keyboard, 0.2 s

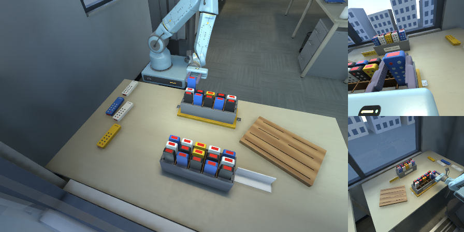R 46 458 632, -33 -1 -94, -94 0 33, 39. Base. Camera 624, -4 75 66, 100 5 0

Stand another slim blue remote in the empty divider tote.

> f24 x9
